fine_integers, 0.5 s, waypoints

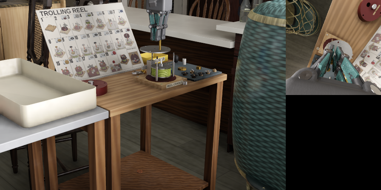R 580 -61 189, 1 0 -100, 100 6 1, 7. Camera -363 1101 473, 62 -71 -33, -75 -66 1
57972,-6115,18852,21478,22834,197,703

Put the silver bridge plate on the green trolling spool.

56142,-7830,18103,21394,22949,21,0
